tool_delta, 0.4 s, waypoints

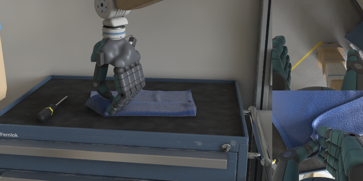R -67 367 1005, -2 100 2, 88 3 -47, 0, tips 0 -12 177, 43 11 182, 14 12 182, -14 11 182, -43 11 182. L -932 310 862, 0 100 0, 82 0 57, 156, tips 0 97 180, 43 -93 183, 14 -93 183, -14 -93 183, -43 -93 183. Camera 407, -1 32 95, 100 3 0

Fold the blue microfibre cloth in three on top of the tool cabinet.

R500495506483500503500t500521489i500492497m500491497r500491497l500492497 L500500500
